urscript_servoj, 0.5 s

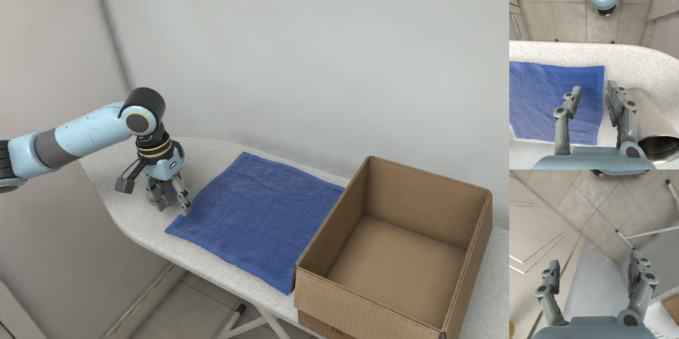R joints 30 0 86 0 -115 0, 516 -241 926, 0 0 -100, 0 100 0, 104. L joints 6 41 111 46 -108 60, 383 400 939, 4 -4 -100, -70 71 -5, 44. Torso joints 530. Camera 463 -265 1568, 11 75 -65, 97 -21 -9
servoj([0.5187, -0.0006, 1.5071, -0.0007, -2.0117, 0.0000]) # right
rq_move(0) # right
servoj([0.0964, 0.7190, 1.9427, 0.8088, -1.8816, 1.0445]) # left
rq_move(147) # left
set_torso([0.530])

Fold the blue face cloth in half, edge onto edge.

servoj([0.0588, 0.6572, 1.8870, 0.7183, -1.8211, 0.9819]) # left
